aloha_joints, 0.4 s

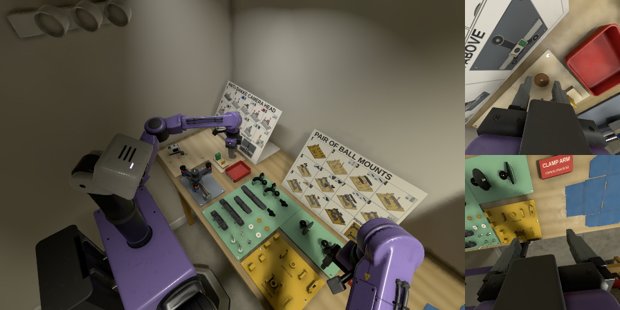R joints 169 68 41 98 56 150 142, 401 -409 228, 0 0 -100, 0 -100 0, 94. L joints 111 44 70 78 -40 -107 10, 587 279 30, 0 0 -100, -82 -57 0, 44. Torso joints 621. Base. Camera 102 -371 811, 42 57 -70, 79 -61 -2
[1.943, 0.769, 1.215, 1.364, -0.702, -1.865, 0.172, 0.46, 2.956, 1.183, 0.713, 1.706, 0.976, 2.625, 2.473, 1.00, 0.621, 0.000, 0.000, 0.000]

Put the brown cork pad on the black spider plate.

[1.917, 0.773, 1.205, 1.373, -0.737, -1.819, 0.152, 0.46, 2.958, 1.183, 0.712, 1.707, 0.975, 2.625, 2.472, 1.00, 0.621, 0.000, 0.000, 0.000]
